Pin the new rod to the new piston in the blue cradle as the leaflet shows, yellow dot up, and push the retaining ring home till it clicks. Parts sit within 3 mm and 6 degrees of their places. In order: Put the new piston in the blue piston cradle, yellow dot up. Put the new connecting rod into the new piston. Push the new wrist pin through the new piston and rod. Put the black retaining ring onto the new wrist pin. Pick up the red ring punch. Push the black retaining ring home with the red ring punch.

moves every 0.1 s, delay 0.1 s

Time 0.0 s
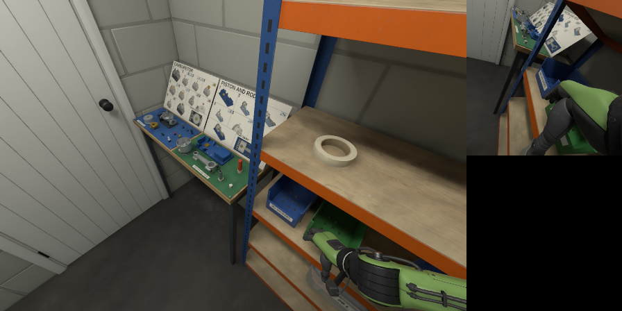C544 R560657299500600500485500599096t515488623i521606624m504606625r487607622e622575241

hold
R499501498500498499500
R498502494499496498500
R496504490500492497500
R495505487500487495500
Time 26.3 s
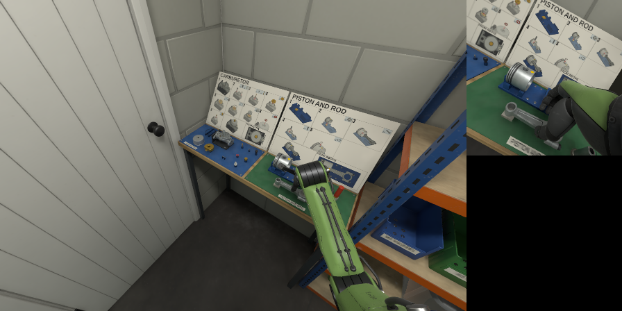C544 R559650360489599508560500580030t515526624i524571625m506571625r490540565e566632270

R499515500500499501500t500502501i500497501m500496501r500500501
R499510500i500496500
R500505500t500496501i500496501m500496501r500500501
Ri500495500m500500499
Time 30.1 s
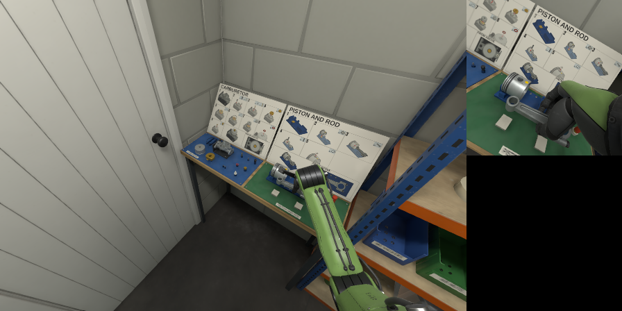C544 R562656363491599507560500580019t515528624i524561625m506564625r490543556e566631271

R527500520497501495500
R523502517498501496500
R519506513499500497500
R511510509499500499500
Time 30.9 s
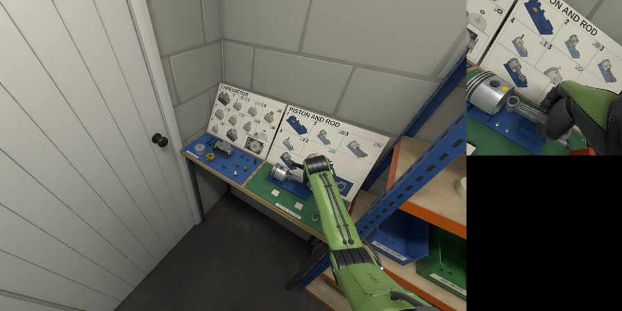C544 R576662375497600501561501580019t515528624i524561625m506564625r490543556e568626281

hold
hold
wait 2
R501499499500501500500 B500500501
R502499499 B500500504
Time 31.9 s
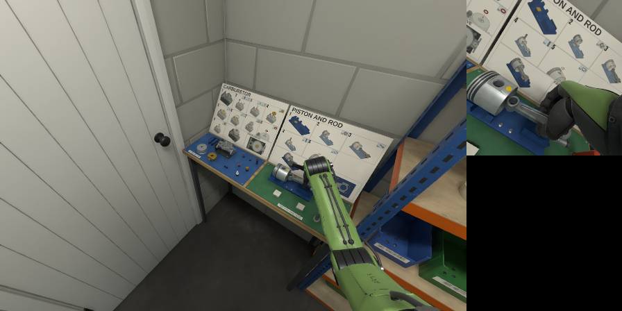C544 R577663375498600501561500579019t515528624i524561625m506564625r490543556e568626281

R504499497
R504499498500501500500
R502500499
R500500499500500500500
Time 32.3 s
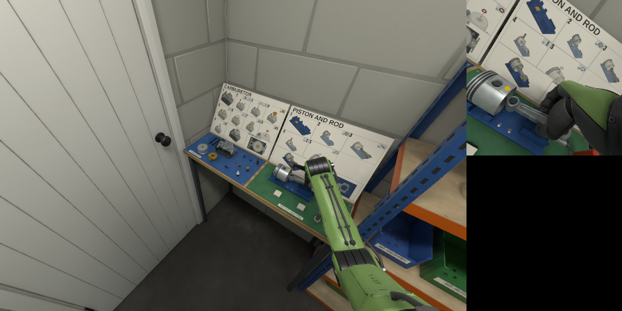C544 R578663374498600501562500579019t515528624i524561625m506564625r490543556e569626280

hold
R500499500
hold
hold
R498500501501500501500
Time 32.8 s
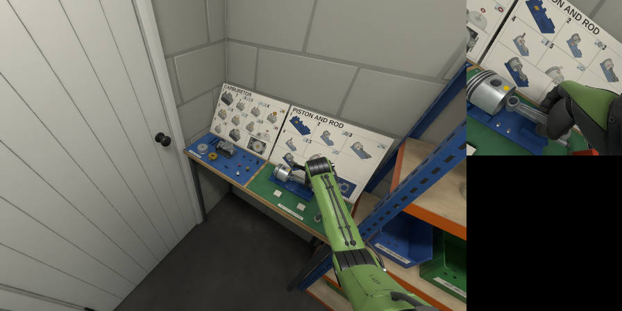C544 R578663374498600501562500578019t515528624i524561625m506564625r490543556e569626280

R496501503501501502500
R493503505502501503500
R491503507503502504500
R491503506
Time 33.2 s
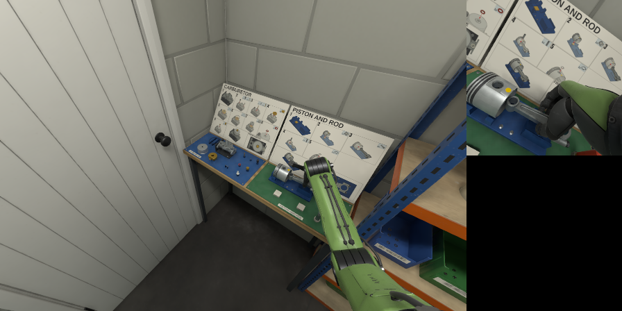C544 R577664376496600503563500578019t515528624i524561625m506564625r490543556e568626281

R492502506502501503500
R492502506502500503500
R492501505502500502500
R493501505502500502500
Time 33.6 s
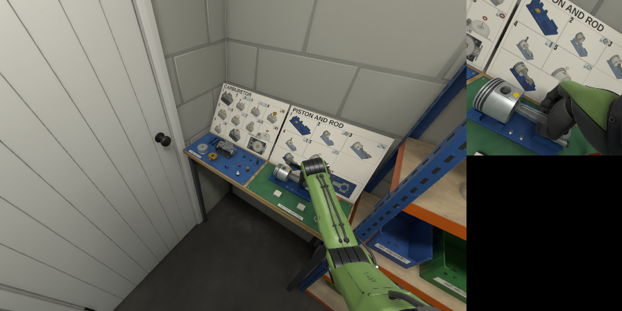C544 R573665378491599506564501577019t515528624i524561625m506564625r490543556e566626282

R495501504
R496501503501500501500
R496501503501500501500t503520494i497490497m500491497
R497501502501500501500
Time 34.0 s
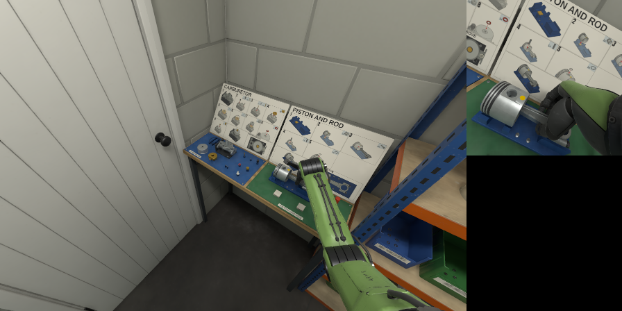C544 R571666380489599508564501577019t515528624i524561625m506563624r490543556e564626283

R498502501
hold
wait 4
R498501500
R498500499
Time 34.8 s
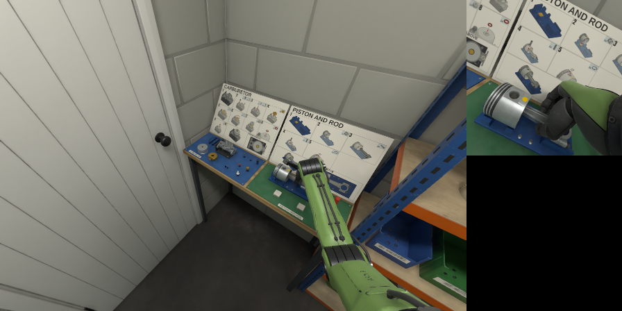C544 R570666381488599510564500577019t515528624i523562625m506563625r490543556e564626283

R498501499
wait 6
R500500500500500500500
hold
Rt502519494m500491496
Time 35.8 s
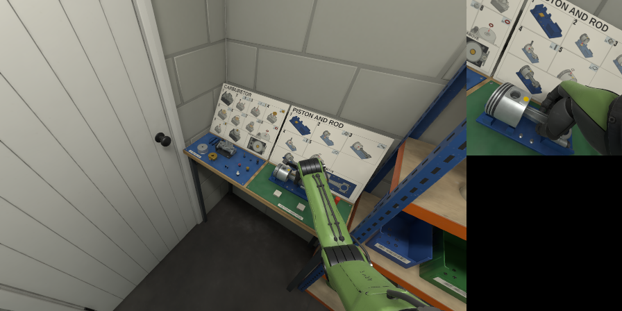C544 R569666381488599509564500577020t515528624i523562625m507563625r490543556e564626283

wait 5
Rt501514497i500493498m500494498
Rt500504499i500498499m500498499
Rt500499500i500501500m500501500
Rt500498500i499502500m500502500
Rt500497500i499503500m500503500
Rt500497500i500503500m500503500
hold
Rt501500500i501504500m500502500r500498504
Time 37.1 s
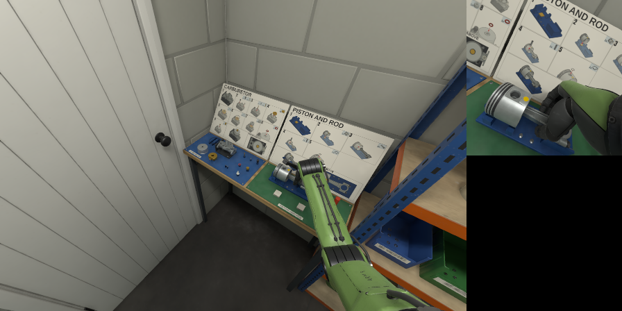C544 R569666381488599509564501577027t515524624i523566625m507567625r490543556e564626283

R500499500t500498500i500506500m500504500r500497506
R500497500i500505500m500504500r500497507
R500492499i500503500r500499506
R502483497500501499500
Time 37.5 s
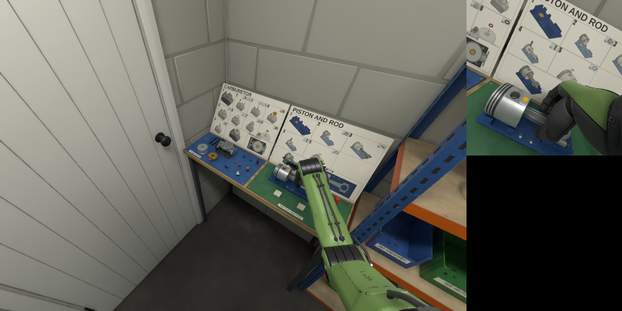C544 R569665381488599509564500577034t515522624i523571625m507571625r490539562e564626283

R503476495500501498500r500501503
R504470492500501497500
R505469490500502497500
R503476492
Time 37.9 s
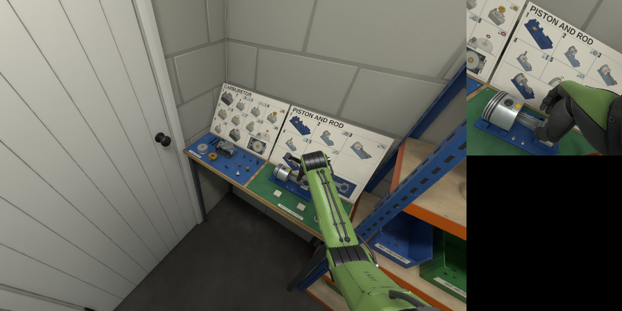C544 R571654378491599510565498576035t515522624i523572625m507572625r490540566e566625282

R502485495499501499500
R501492497
hold
hold
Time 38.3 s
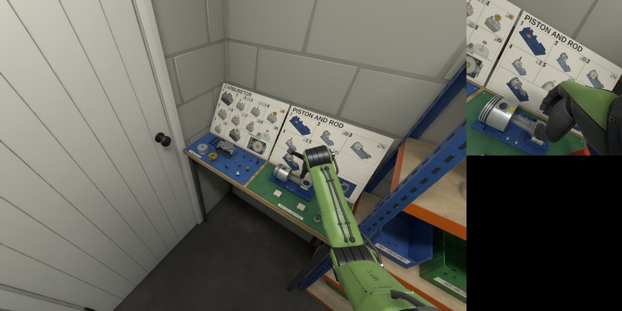C544 R572648376493599509566497575035t515522624i523572625m507572625r490540566e568625282

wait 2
Ri501501500
Rt500495501i500506501m499495498
Rt500485502i497517502m498481485
Rt500474501i494526500m499474468
Rt500473498i493524498m501479460
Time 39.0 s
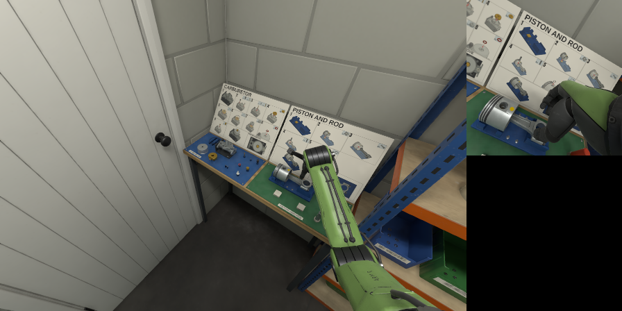C544 R572648376493599509566498575041t515516625i523580627m505564620r490540566e568625282

Rt500481496i494516496m501492471
Rm501500484
Rt500496499m500500492
Ri500503499m500499495
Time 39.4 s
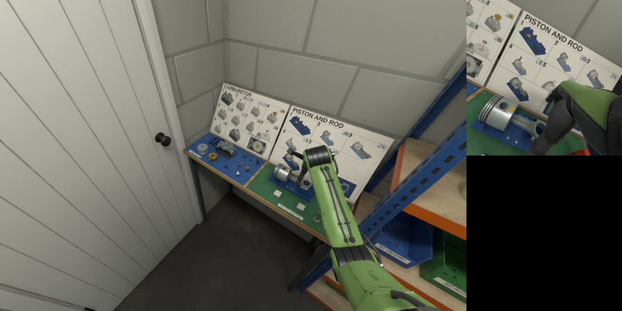C544 R572648376493599509566498575069t515489623i515603625m506544579r490540566e568625282

hold
hold
R504502498500498498500t500507502i500497501
R509504495501495495500t500516501i500489501
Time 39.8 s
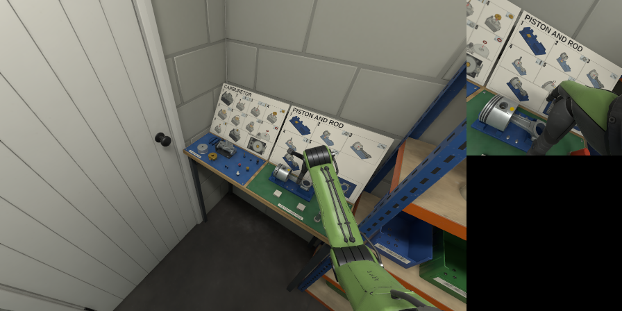C544 R572648376493599509566498575071t515487623i515605624m506543574r490540566e568625283

R516506490501492491500t500515501i500488501
R522507487501489487500t500511500i500488500
R525508484501485484500t500511500i500489500
R524508482501483482500t500513500i500488500
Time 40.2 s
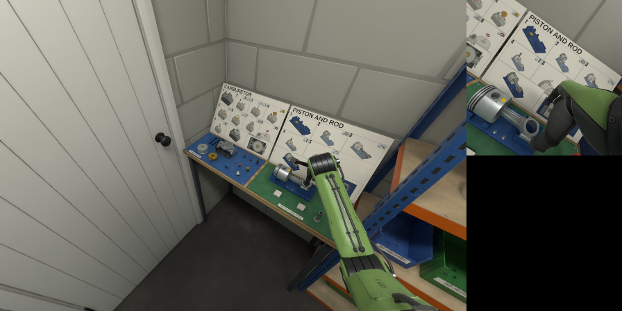C544 R579651372505599510556489582049t515504624i515591625m506543574r490540566e574626276

R522506480500482482500t500512500i500489500
R519504481500482482500t500510500i500488500
R515503482499481482500t500499500i500498500
R512502483499481482500t501507499i501492499m500500498r500500498
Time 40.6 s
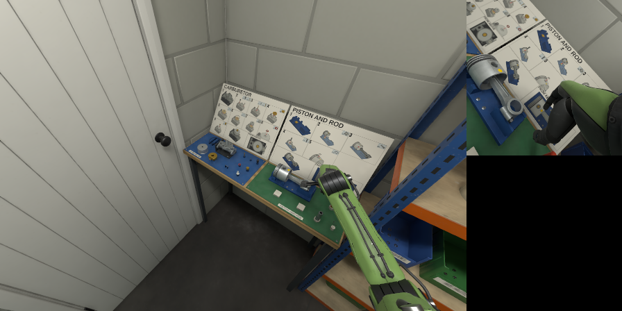C544 R589653364528595515528477593027t515517625i515576626m506543574r490540566e585625263

R508501483499481483500t500503500i500497500m500501500r500499500
R504501483498481483500t500504500m500500501r500500501
R501501484498480484500t500503499i500496499m500500501r500500501
R498501484498480484500t501511498i501488498m500500497r500501498
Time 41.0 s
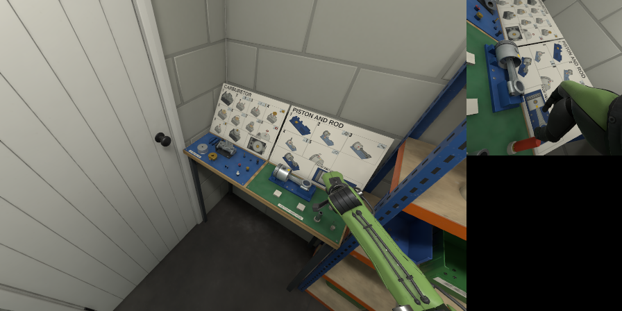C544 R594653357546585524494476597021t515521624i516572626m506544574r490540566e595620251

R494501483498479485500t499500500i499500500m501500500r500500499
R492501482498479486500t499497501i499504501m500500501
R489501482498478486500r500500501
R486501481498478487500r500500501
